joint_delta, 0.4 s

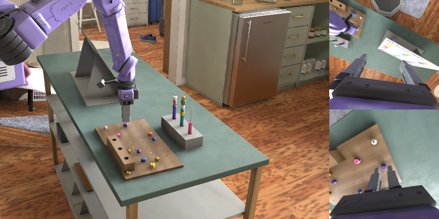R joints 126 2 10 104 -19 -26 64, 499 -191 52, 1 0 -100, 49 87 0, 22. L joints 148 -1 36 73 9 -95 63, 562 43 402, 0 0 -100, 0 100 0, 94. Torso joints 802. Base. Camera -214 -1242 721, 58 68 -45, 77 -64 4

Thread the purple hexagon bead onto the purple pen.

R470494495483495517496500 L499500500499500499500500
